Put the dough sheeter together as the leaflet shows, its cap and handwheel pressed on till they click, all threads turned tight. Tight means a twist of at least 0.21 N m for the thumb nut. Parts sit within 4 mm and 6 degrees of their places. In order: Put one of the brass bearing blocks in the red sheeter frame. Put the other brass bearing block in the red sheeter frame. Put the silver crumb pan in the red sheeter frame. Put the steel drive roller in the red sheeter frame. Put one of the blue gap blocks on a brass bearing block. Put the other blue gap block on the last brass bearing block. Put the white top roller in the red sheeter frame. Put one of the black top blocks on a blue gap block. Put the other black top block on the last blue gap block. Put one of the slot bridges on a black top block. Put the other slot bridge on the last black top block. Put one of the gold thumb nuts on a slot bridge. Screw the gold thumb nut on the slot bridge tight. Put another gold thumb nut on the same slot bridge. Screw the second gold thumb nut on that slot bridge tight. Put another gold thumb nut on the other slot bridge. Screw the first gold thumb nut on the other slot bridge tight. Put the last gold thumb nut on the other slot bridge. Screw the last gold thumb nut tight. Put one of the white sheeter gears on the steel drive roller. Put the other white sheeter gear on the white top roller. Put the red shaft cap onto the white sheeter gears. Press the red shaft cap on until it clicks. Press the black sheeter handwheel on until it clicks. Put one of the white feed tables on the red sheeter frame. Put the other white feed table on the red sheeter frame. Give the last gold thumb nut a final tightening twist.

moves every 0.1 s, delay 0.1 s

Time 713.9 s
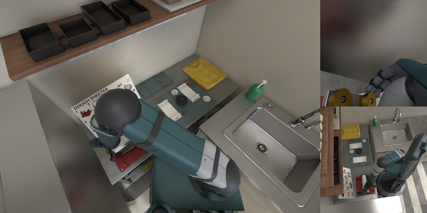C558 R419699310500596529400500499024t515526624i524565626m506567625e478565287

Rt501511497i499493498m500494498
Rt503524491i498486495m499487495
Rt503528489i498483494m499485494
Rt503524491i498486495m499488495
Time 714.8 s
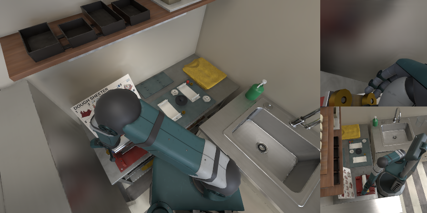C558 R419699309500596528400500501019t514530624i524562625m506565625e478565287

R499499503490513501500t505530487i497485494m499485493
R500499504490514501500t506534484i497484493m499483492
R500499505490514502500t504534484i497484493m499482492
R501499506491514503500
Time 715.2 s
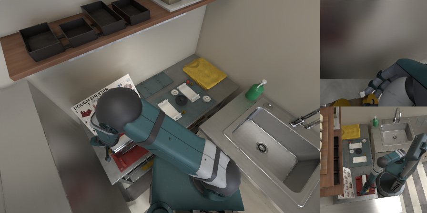C558 R419699309503599513402500520016t516532623i523559625m505565625e479565288

R501499506491514503500
R501499507491514503500
R502499507492514504500
R502500507492514505500
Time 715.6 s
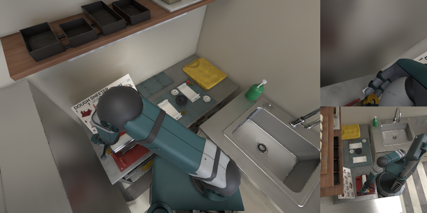C558 R418699310500600500408500538015t514532623i523558624m505565625e479565289

R503500508491515505500
R503499508491515505500
R503500507492514506500
R504500507494511505500t509533484
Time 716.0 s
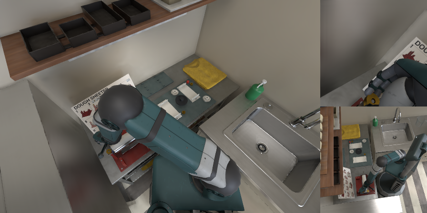C558 R418699310492599488417500556016t511531623i523558624m506566625e479565290

R503500507496507502500
R503500506t511534484i498487494m500481491
hold
hold
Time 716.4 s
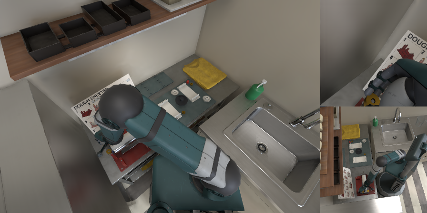C558 R418698310486598483423500564016t510531623i524558624m507566625e479566291

hold
R502500504
R501500501500500500500t511534484
hold
hold
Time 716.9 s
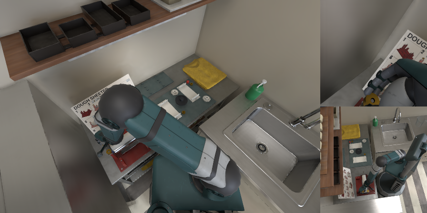C558 R418699310486598483423500564016t511531623i525558624m509566625e479566291

hold
R500500500500500500500t512534484m497480491
hold
hold
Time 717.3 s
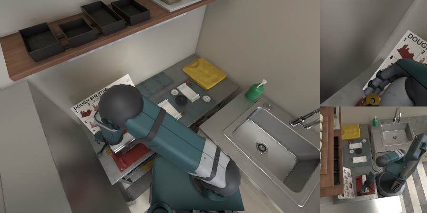C558 R418699309487598483423500563016t512531623i524558624m508566625e479566290

hold
R501500501t510526490i497490496m498484494
Rt504509498i499497499m499494499
Rt500499500i500501500m500501500
Rt500497500i501503500m500503500
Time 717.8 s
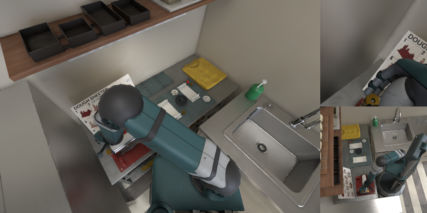C558 R418698309487598484422500563017t512530623i524558624m508566625e479566290

Rt500496500i500505500m501505500
Rt502491500i500512500m499508500
Rt502493501i499511501m499506500
Rt502496501m498500500
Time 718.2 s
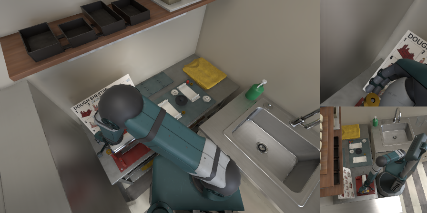C558 R418699309487598483423500563032t513523624i524568625m508574625e479566290

R500499500i500502500
R501494502t501501500
R502488504500501500500t501500500i500501500m499500500
R501482503m500501500
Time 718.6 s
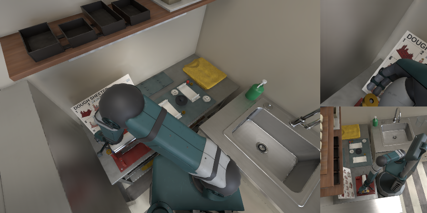C558 R419697310487598483423500564036t514522624i524572625m506572625e480565290

R501480501
R501487500
R500495500
hold
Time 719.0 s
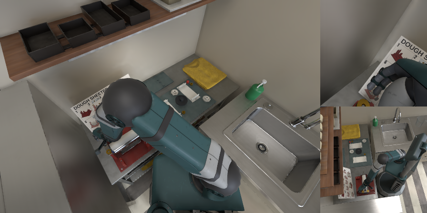C558 R419691311486598484423500564037t515521624i524573625m506573625e483560289

hold
R509504521500505500500
R518509542500509500500
R522511551501511500500
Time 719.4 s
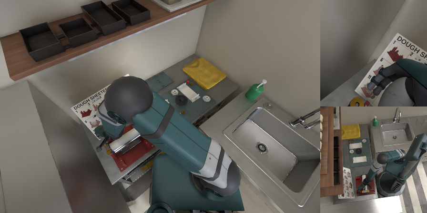C558 R421692317486598484427500568037t515521624i524573625m506573625e484560291

R523511552501510500500
R524510550501510499500
R526510550501511499500
R530511549501511499500
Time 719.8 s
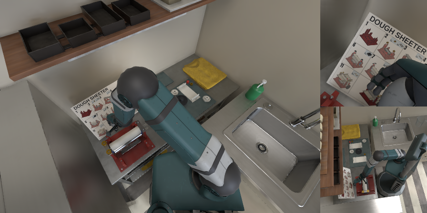C558 R431696338484598487438500579037t515521624i524573625m506573625e487564302

R532511547501510499500
R535511543501510499500
R537510541501510500500
R540510540501511499500
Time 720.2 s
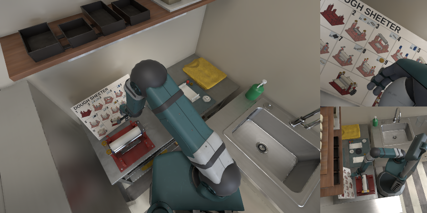C558 R444701357483598491451500587037t515521624i524573625m506573625e493569313

R542510538501510499500
R545510535501510499500
R547511531500511499500
R549511528500511499500
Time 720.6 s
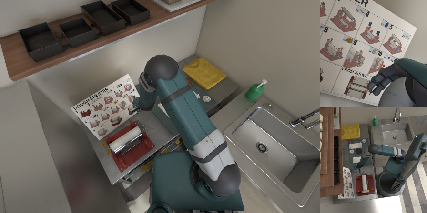C558 R462706373483598494465500594037t515521624i524573625m506573625e501572323

R551511525501510499500
R552510521501510499500
R553510518501510499500
R554511515500510499500
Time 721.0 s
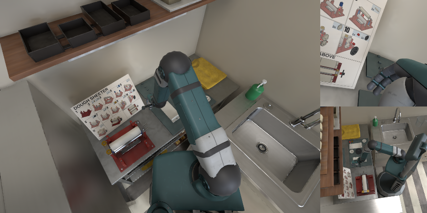C558 R483711383483599497480500598037t515521624i524573625m506573625e511575331

R555511512500511499500
R556511508500511499500
R556511504500510499500
R556511500500510499500
